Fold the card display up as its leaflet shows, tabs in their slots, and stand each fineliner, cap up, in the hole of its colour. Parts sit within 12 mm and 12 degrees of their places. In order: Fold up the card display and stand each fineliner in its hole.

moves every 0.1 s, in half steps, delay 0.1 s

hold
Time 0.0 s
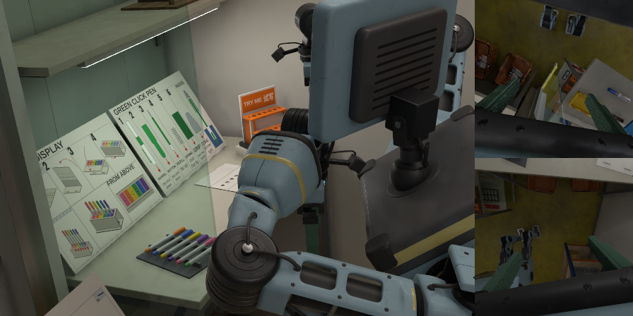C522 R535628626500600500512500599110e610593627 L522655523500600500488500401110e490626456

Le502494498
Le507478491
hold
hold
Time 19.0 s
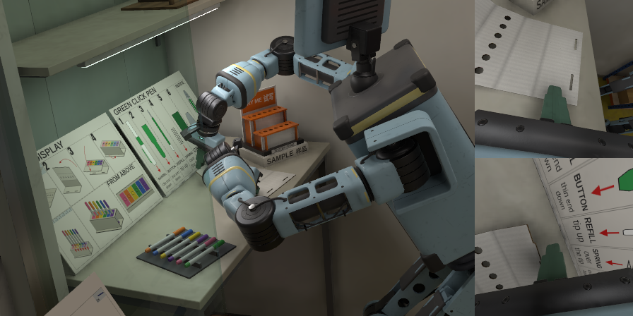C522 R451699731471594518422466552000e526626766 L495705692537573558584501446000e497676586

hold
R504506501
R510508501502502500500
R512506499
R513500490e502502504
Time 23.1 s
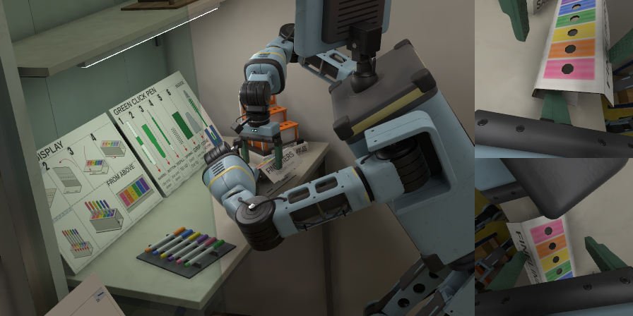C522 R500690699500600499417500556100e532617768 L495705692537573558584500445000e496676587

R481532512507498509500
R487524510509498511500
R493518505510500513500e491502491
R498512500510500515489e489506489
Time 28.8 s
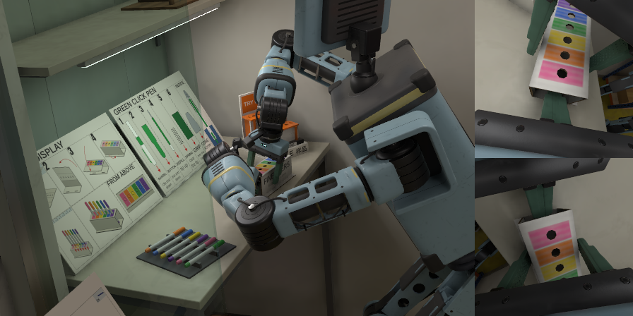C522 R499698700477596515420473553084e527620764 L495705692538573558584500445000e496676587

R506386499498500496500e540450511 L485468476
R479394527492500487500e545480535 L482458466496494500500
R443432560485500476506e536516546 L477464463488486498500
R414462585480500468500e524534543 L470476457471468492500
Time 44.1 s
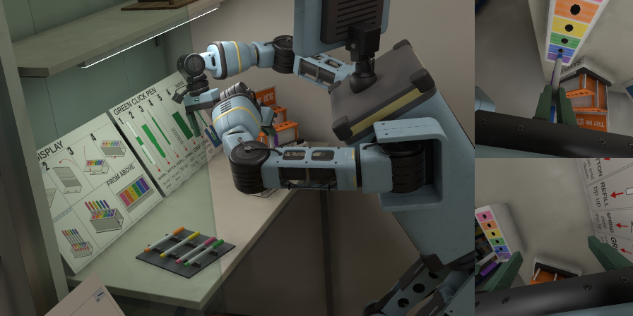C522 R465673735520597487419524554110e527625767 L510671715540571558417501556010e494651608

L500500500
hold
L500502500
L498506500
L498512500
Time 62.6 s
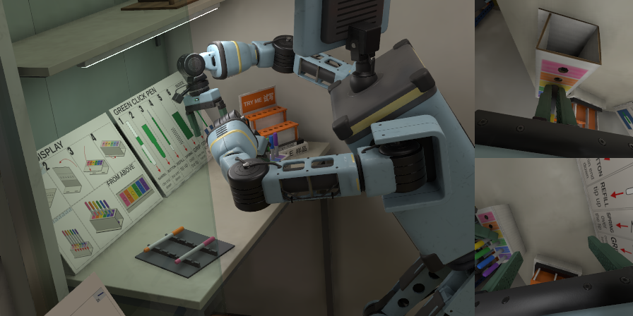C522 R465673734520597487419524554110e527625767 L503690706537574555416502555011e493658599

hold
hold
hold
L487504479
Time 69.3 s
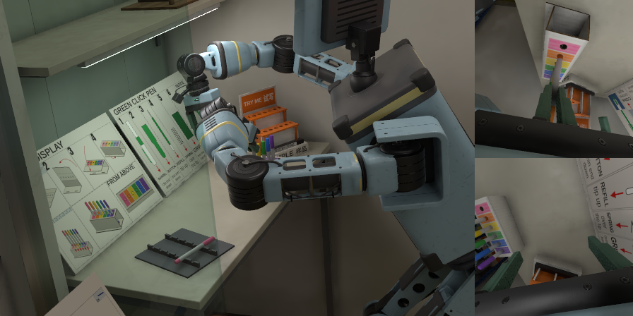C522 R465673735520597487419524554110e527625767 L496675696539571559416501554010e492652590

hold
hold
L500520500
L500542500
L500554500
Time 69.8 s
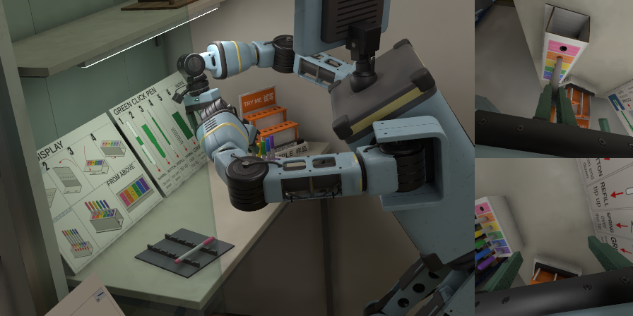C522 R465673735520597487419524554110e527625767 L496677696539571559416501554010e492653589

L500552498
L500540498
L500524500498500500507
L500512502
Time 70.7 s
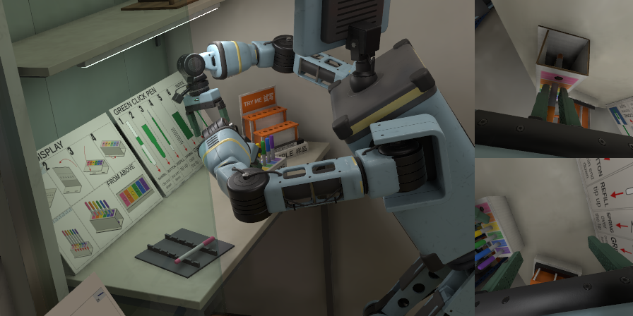C522 R465673735520597487419524554110e527625767 L496689696539571558416501554017e493659589

L469480447498500502500
L458480425484500516500
L454488407466502531500
L445498384449502541500
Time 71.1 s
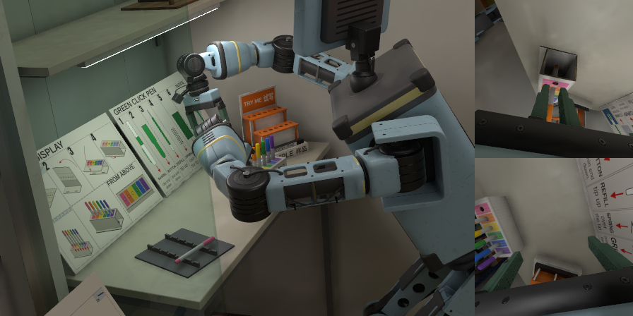C522 R465673734520597487419524554110e527625767 L489685684533579552416499554017e493655582

L436506361440502548500
L430510347436504550500
L428514342434504551500e518426466
L428518342432504549500
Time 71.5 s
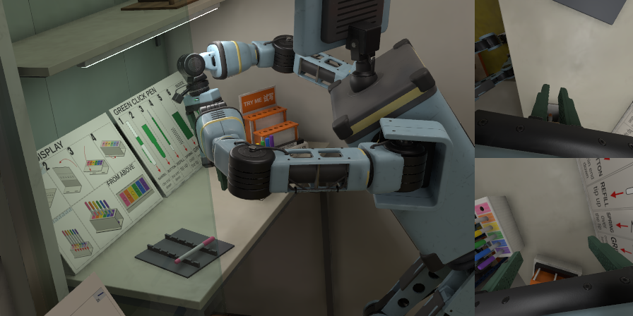C522 R465673735520597487419524554110e527625767 L475687653501599512419494558017e495638573

L428520346430504549500
L433524353429504547500
L441528368433502545500
L456524405448502535500
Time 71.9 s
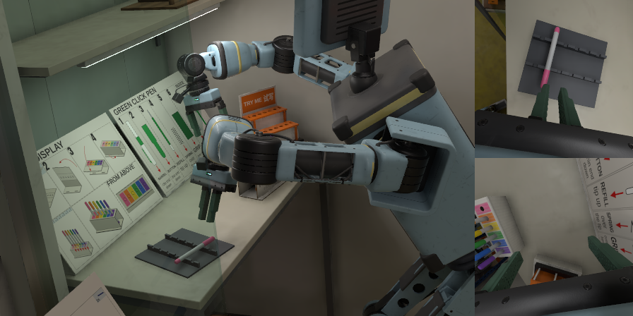C522 R465673735520597487419524554110e527625767 L461692621467587463422497563017e498629567

L473518443465502523500e498496512
L489512473481502510500
L497504492
L500502498498500500500
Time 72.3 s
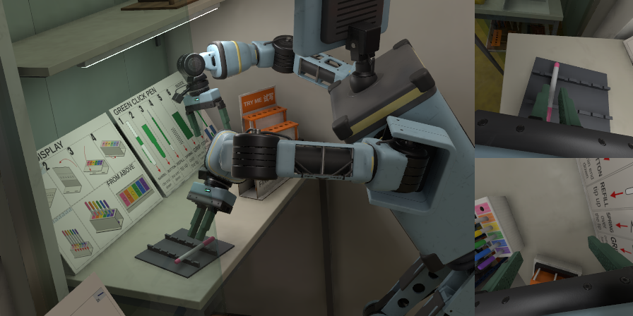C522 R465673735520597487419524554110e527625767 L456695610455571446423500564017e498629568

hold
hold
hold
L500514502
L500528502
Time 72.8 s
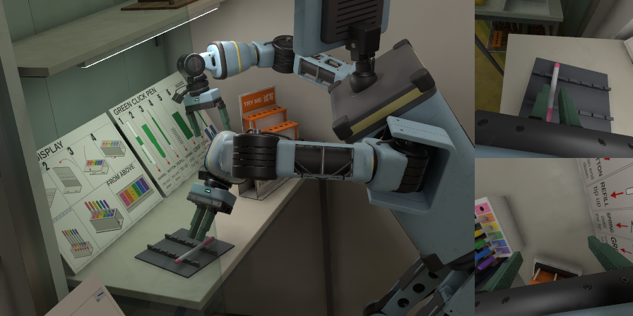C522 R465673735520597487419524554110e527625767 L456695609455571446423500564017e498629568

L498534500500502500500
L498528500
L500522500
L500514500
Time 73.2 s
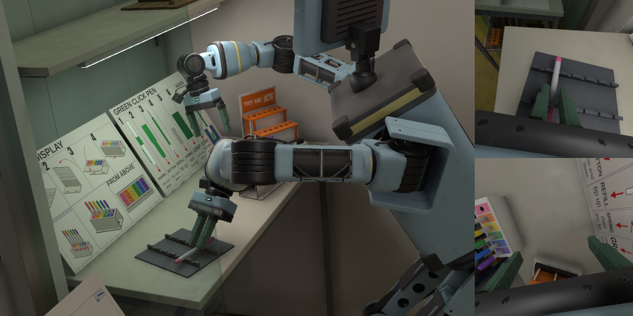C522 R465673735520597487419524554110e527625767 L455702610455571446424500565017e497632569

hold
L500502500
L500500500500500500492
hold
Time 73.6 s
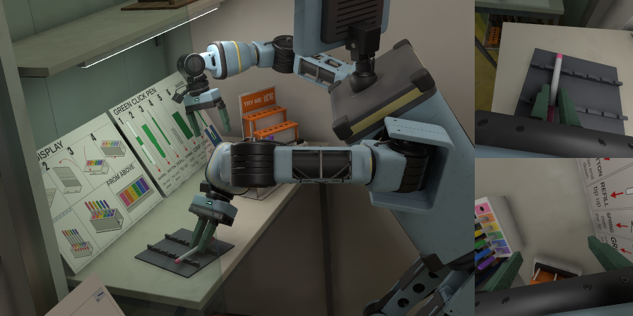C522 R465673735520597487419524554110e527625767 L455703610454571446424500565017e496633569

hold
hold
L500500500500500500497
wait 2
L502480502
L505460507504500498500
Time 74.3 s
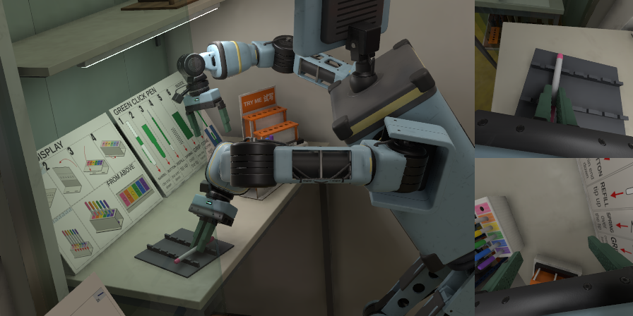C522 R465673735520597487419524554110e527625767 L455703610455571446424500565010e496633569

L514452534521500487500
L528452565539498475500
L545448601554498465500e505486495
L559444630563496458500e499496508
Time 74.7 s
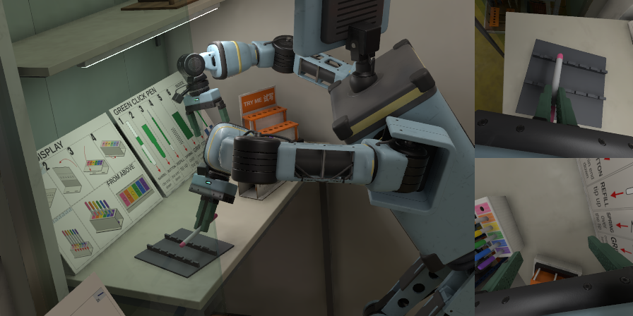C522 R465673735520597487419524554110e527625767 L460693620465585462423497564010e498630567

L567442649567496453500e493508521
L570444654568496451500e488518532
L572448658566496449500
L572448658566496447500
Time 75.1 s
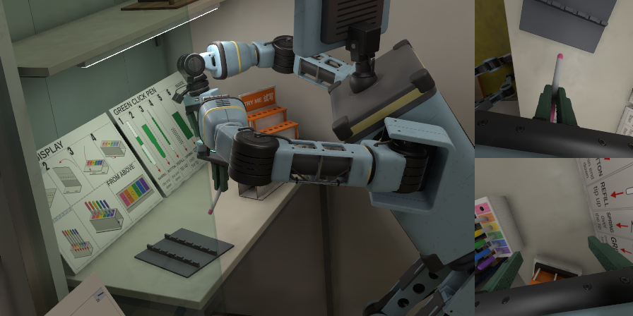C522 R465674735520597487419524554110e527625767 L474680652499600508419494559010e496630571

L572456656566496445500
L569468645562496448500
L552482612547496460500
L536492574531498474500
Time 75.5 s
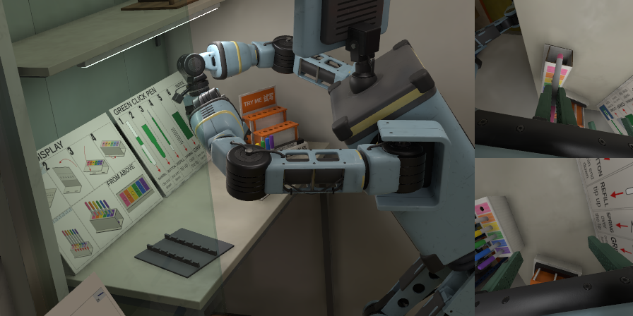C522 R465673735520597487419524554110e527625767 L489672684533580551416500555010e493642582

L519498538516500486500
L505500511507500495500
L500500502
L500502500
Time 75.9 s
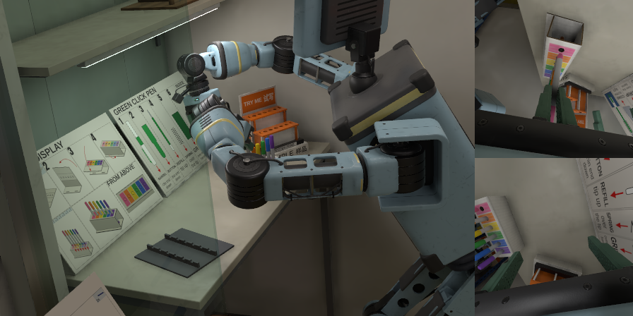C522 R465673735520597487419524554110e527625767 L493671691539571559416501554010e492649585

hold
hold
L500502500
hold
hold
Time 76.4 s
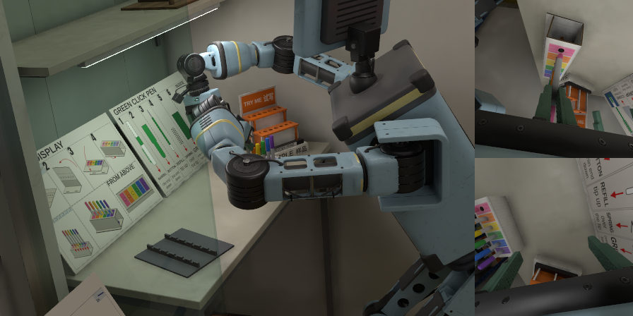C522 R465673735520597487419524554110e527625767 L493671691539571559416501554010e492649585

hold
L500506500
L500510502
L500512502
L500512500
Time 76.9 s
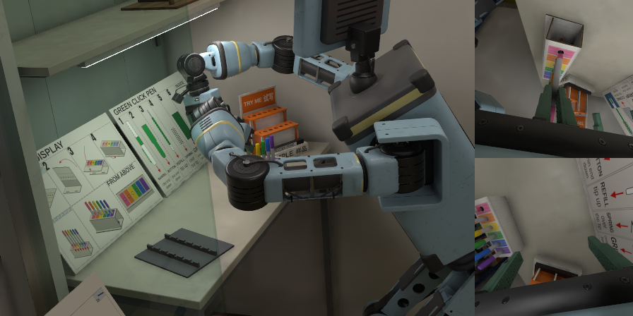C522 R465673735520597487419524554110e527625767 L493672691539571559416501554010e492650585

L500512500
L500512500
hold
hold
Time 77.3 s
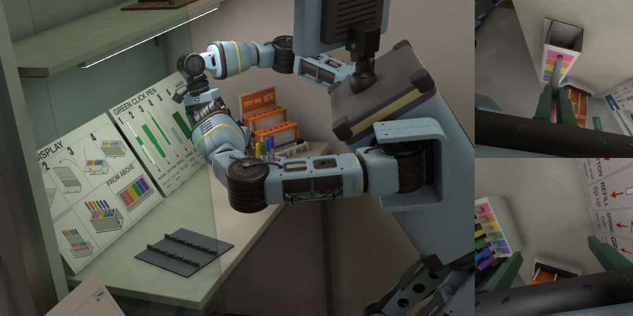C522 R465673735520597487419524554110e527625767 L493675691539571559416501554010e492651585

hold
hold
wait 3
L500520500
L500540500
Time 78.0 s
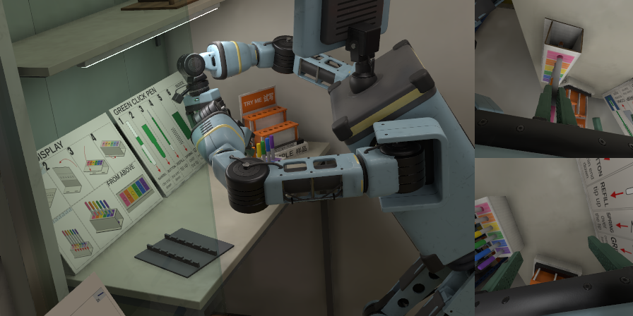C522 R465673735520597487419524554110e527625767 L493675691539571559416501554010e492652585

L500552500
L498550500
L500540498
L500526500498500500507
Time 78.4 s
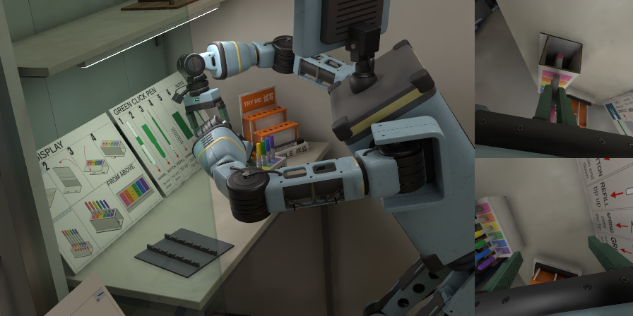C522 R465673735520597487419524554110e527625767 L493686691539571559416501554010e493657584

L500514500
L500504500500500500500
hold
hold
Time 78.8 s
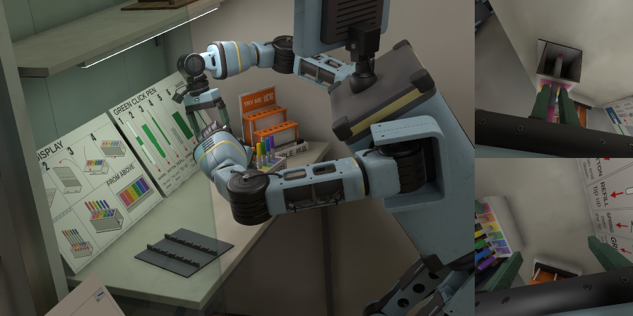C522 R465673735520597487419524554110e527625767 L493689691539571559416501554017e493659584

hold
L493494491
L485486480500500500504
L478476467
L472466455500500500506
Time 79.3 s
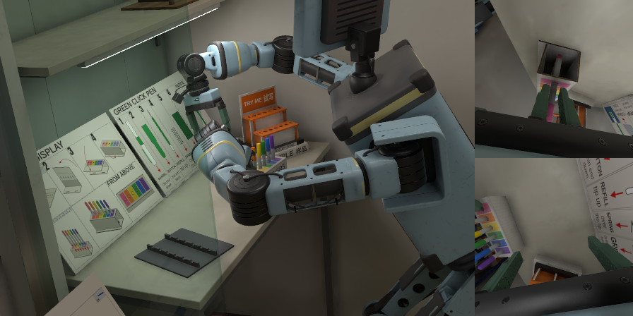C522 R465673735520597487419524554110e527625767 L491687689539571559416501554021e493658583

L470456453
L470450455500500500507
L475448461
L480448466500500500506
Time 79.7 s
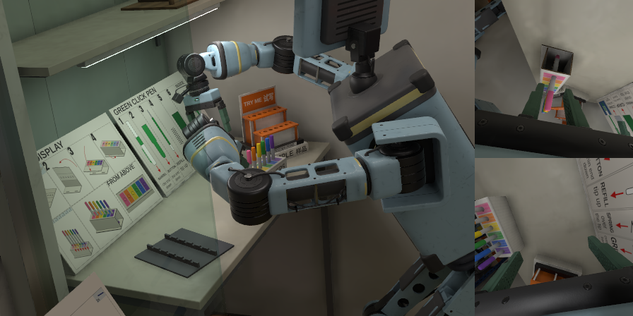C522 R465673735520597487419524554110e527625767 L485678679539571559416501554034e493654576

L485456476
L490470485
L495486493
hold
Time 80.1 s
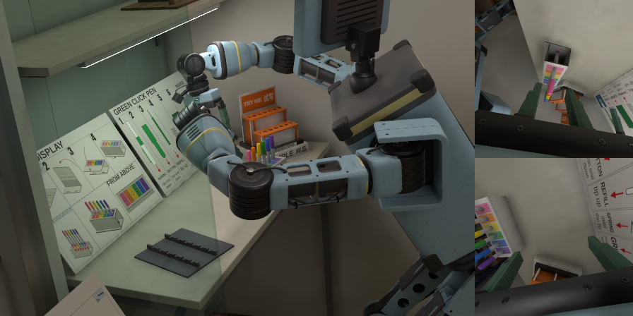C522 R465673735520597487419524554110e527625767 L481669674539571559416501554040e494649574

hold
hold
hold
hold
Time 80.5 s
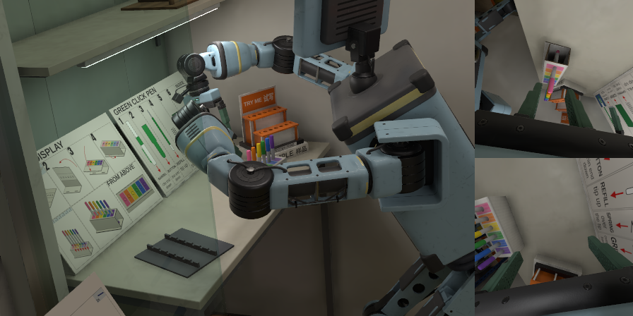C522 R465673735520597487419524554110e527625767 L481668673539571559416501554040e494649574

hold
hold
hold
hold
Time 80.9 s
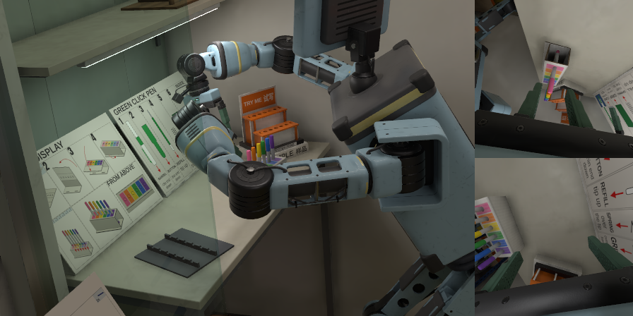C522 R465673735520597487419524554110e527625767 L481668673539571559416501554040e494649574

done
